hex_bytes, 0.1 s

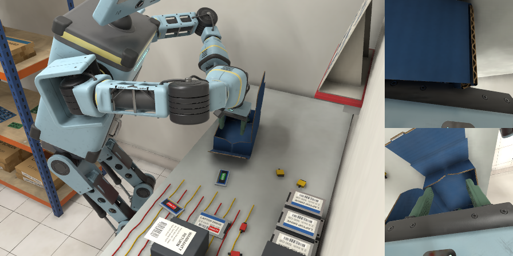R 137 686 993, 4 98 18, -90 -5 44, 67. L 227 780 1208, 65 75 -12, 30 -11 95, 14. Base. Camera 806, 0 57 82, 100 1 0

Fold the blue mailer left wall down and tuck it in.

8417F07AE7E37AB8DE6C0800800800800800800E3A800800800
